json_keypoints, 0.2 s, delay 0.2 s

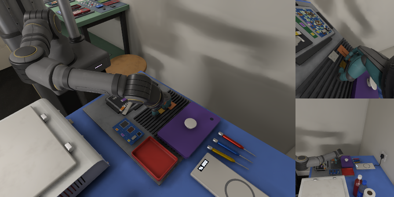R 558 99 17, -1 0 -100, 8 100 0, 17, tips 13 19 91, 14 60 92, 6 36 62. Base. Camera 807 -229 501, -48 51 -71, 75 67 -3
{"arm": {"points": [559.2, 99.4, 136.7, 556.9, 81.0, 16.7, 559.9, 117.7, 16.7], "thumb": [13.4, 18.7, 90.9], "index": [13.8, 59.9, 92.1], "middle": [5.6, 36.4, 61.5]}, "base": [0.0, 0.0, 0.000]}

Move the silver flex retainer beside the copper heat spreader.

{"arm": {"points": [531.5, 84.2, 155.4, 532.0, 58.9, 35.3, 530.9, 110.4, 35.5], "thumb": [12.4, 9.3, 90.9], "index": [12.8, 69.9, 91.1], "middle": [5.6, 36.6, 61.2]}, "base": [0.0, 0.0, -0.001]}
